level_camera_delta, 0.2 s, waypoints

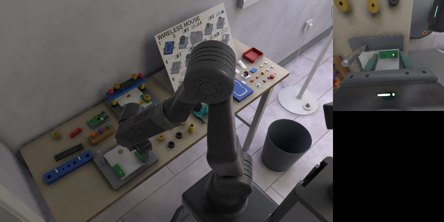R -122 893 523, 0 100 0, 63 0 -77, 62. Base. Camera 945, -2 77 63, 100 2 0

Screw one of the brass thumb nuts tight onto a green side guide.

R509480508500489500482 B500500500
